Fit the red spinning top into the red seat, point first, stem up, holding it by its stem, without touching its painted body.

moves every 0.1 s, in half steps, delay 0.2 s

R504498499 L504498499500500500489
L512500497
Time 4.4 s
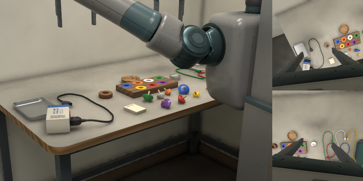C519 R545566704500600500589500546128e622512670 L446554610500600500589500546128e450505527

L526504496500500502489
L551510491501498504500
L582518488499496506489
L605522484500494508500e509484496
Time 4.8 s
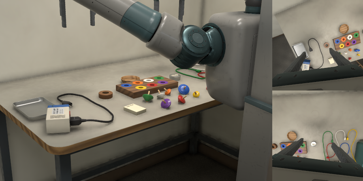C519 R545566704500600500589500546128e622512670 L449556610499600500589500546106e450505526

L621526482499494511489e515476501
L629528481499494511500e518470508
L633530480499494511488e521466519
L633532480500494510500e526460529
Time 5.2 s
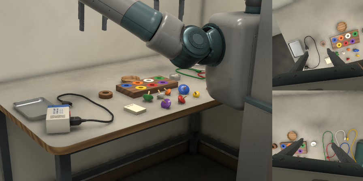C519 R545566704500600500589500546128e622513670 L466560607493600500587506549084e452501525

L633532482501494512489
L633532482501492512500
L633532482499492513489
L633534480499492511500e561440572
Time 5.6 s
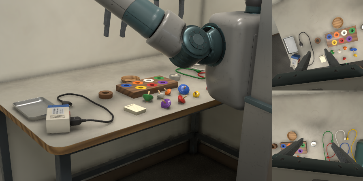C519 R545566704500600500589500546128e622512670 L488565604486599500584512552061e457494530

L631536480499492511489e571436579
L631540480499492511500e584434589
L629542481499494513489
L629544481499494513500
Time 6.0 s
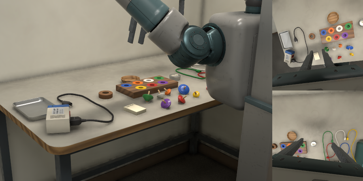C519 R545566704500600500589500546128e622512670 L508571602478598498581519556039e468483542

L629548481501494512500
L627554481500492510500
L623560482500492510500
L619566483499492511500e652476617
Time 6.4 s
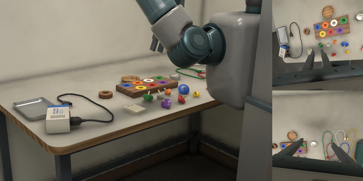C519 R545566704500600500589500546128e622512670 L529579599470595497577525559028e487473559

L615574482499492511500
L609582481499494511500
L598594480500494510500
L582598482500494508500
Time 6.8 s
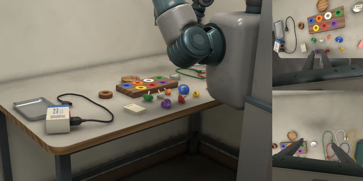C519 R545566704500600500589500546128e622512670 L547591596463593495572531562028e514470578

L564598484499494506500
L542584488499496504500
L524564490500498502500
L511540493
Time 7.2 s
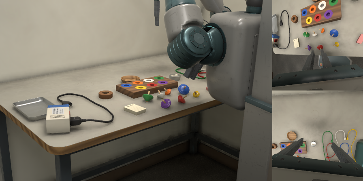C519 R545566704500600500589500546128e622512670 L558606594459591494568536564028e537476593

L505520495
hold
L500502498500500500500
L500500498
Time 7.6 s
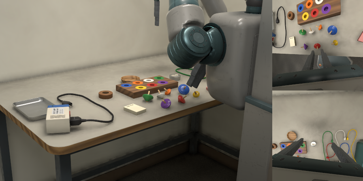C519 R545566704500600500589500546128e622512670 L560611593458591494568535564028e542479597

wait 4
L499498496
hold
L499496496
L499498496
hold
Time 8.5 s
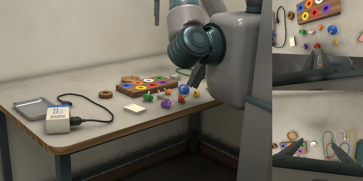C519 R545566704500600500589500546128e622512670 L560611593458591494568536564028e542479597

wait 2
L495508497
L488518495
L482534494e494528526
L476544494e479546542
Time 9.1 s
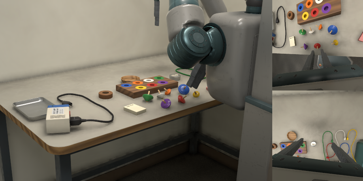C519 R545566704500600500589500546128e622512670 L559613593458591494568536564028e542480597

L476546494e465558552
L478542493e457560552
L484532496e466548537
L491520496e481532523
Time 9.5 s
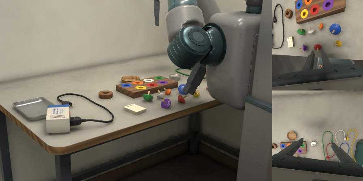C519 R545566704500600500589500546128e622512670 L555620592458591493568536564028e539487604

L495510497
hold
hold
L500500498500500500472
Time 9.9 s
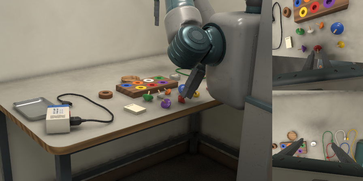C519 R545566704500600500589500546128e622512670 L554622592458591494568536564028e537491607

hold
hold
hold
hold
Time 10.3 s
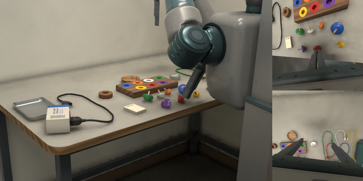C519 R545566704500600500589500546128e622512670 L554623592458591493568536564005e537491607

hold
L500488498
L500474498501498498500
L495450505500494490500
L487430514497488480500
L473418531493484471500
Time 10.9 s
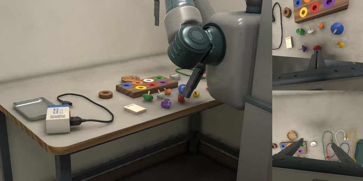C519 R545566704500600500589500546128e622512670 L554620592459591494568535565005e533489605

L462418544491480463500
L451430560490478459500
L444444567492478459500
L442458572492478459500
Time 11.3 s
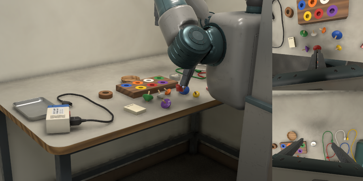C519 R545566704500600500589500546128e622512670 L550608598475596487567526570005e502486591

L440470575492478459500
L439480577492478459500
L435488578492478459500e392590455
L433496578492478461500
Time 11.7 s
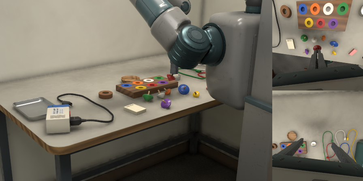C519 R545566704500600500589500546128e622512670 L541601610501598480562515577005e475498580

L435504578492478461500
L441512570494480467500
L449518560495484470500
L463518544497488480500
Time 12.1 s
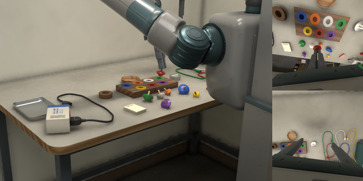C519 R545566704500600500589500546128e622512670 L530600623526594477555505584005e461512574

L476516529499492486500
L489510515
hold
hold
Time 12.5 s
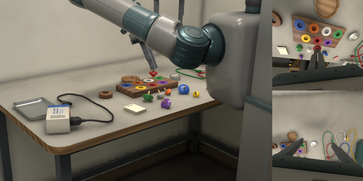C519 R545566704500600500589500546128e622512670 L524603630539589477549501587005e457520574

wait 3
L502498500
L504498501
hold
hold
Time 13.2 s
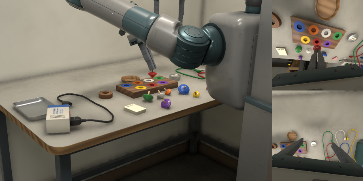C519 R545566704500600500589500546128e622512670 L523604631539589478549500587005e457521574

hold
hold
L501508498
L502520500e502510510
L502536500e501518514
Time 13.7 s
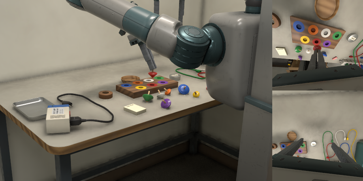C519 R545566704500600500589500546128e622512670 L524604631539589478549500587005e457521574

L502544500e502520516
L500544498
L500540498500500500500
L501528498
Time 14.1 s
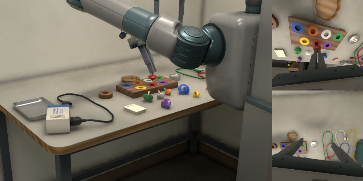C519 R545566704500600500589500546128e622512670 L524610631540589477549500587005e457523576

L502518500
hold
hold
hold
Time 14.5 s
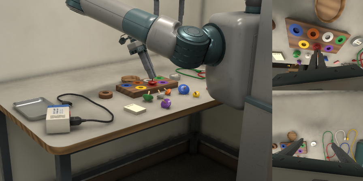C519 R545566704500600500589500546128e622512670 L524614631540589477549500587005e457525577

hold
L502502500500500500523
hold
hold
hold
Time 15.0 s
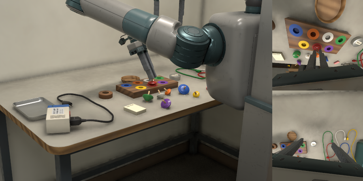C519 R545566704500600500589500546128e622512670 L524615631540589477549501587028e457526577

L501492498500498500511
L501482498
L501462498500500500511
L503436497
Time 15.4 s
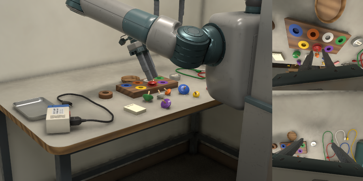C519 R545566704500600500589500546128e622512670 L524614631540589477549501587039e457526576

L504410493e506458484
L503390489e509446477
L505392486
L505412486
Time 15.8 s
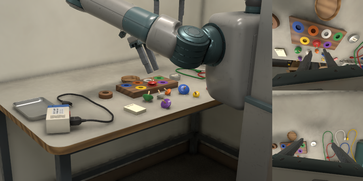C519 R545566704500600500589500546128e622512670 L524602630540589477549500587050e458519573

L503440489
L502468493
hold
hold
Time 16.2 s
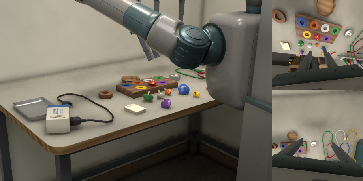C519 R545566704500600500589500546128e622512670 L524590629540589477549500587050e458514570

hold
hold
hold
hold
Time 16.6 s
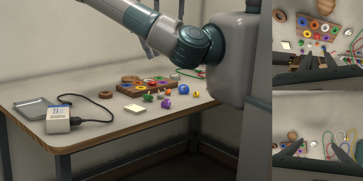C519 R545566704500600500589500546128e622512670 L524590629540589477549500587050e458514570

hold
hold
hold
hold
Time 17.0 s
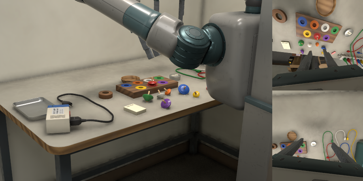C519 R545566704500600500589500546128e622512670 L524590629540589477549501587050e458514570

done
